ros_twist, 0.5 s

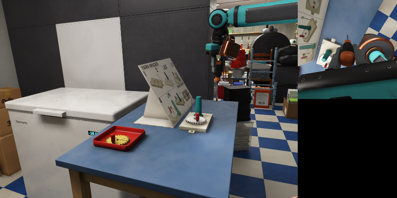R 591 70 220, 7 -9 -99, -48 -88 5, 31. Camera 65 974 347, 73 -64 -25, -67 -74 -5

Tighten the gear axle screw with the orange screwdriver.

twist: {linear: {x: -0.054, y: 0.249, z: 0.030}, angular: {x: 0.08, y: 0.12, z: 0.82}}
gripper: {position: 0.028}
